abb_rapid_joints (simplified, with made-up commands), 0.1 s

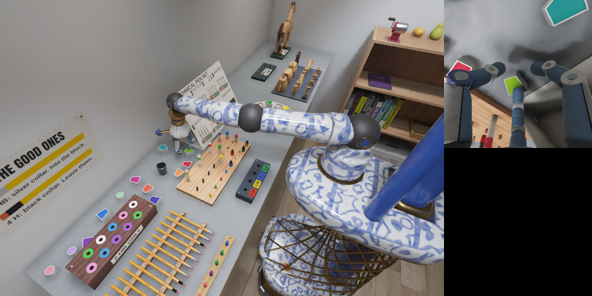R joints -23 87 -65 34 68 79 65, 703 93 38, 0 1 -100, 29 -96 -1, 40, tips 0 -28 147, 24 14 146, -24 14 147. Torso joints 579. Base. Camera 178 704 822, 33 -63 -70, -88 -47 2
MoveAbsJ [-23.2,87.2,-64.8,34.3,67.9,78.8,64.7], v10, fine, tool0;
g_MoveTo 40.2;
Set_thumb [0.0,-28.2,146.5];
Set_index [24.3,14.1,146.4];
Set_middle [-24.1,14.2,146.8];
Set_torso [579.4];
Set_base [0.0,0.0,0.0];

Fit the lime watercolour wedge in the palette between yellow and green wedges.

MoveAbsJ [-23.2,87.8,-64.6,34.2,67.9,78.2,64.8], v40, fine, tool0;
g_MoveTo 40.4;
Set_thumb [0.0,-27.8,146.5];
Set_index [24.0,14.2,146.4];
Set_middle [-23.8,13.9,146.8];
